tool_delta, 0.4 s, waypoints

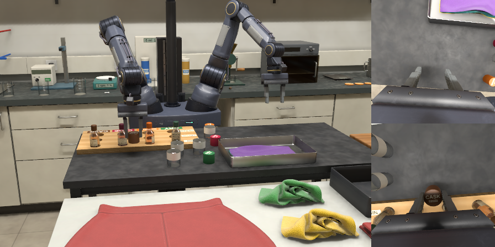R -204 462 1446, 1 100 -7, -99 0 -13, 43. L 398 394 1726, 2 99 -17, -99 0 -13, 59. Base. Camera 550, 0 28 96, 100 1 0

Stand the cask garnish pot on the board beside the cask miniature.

R482527425500500500498 L500500500500500500500 B500500500
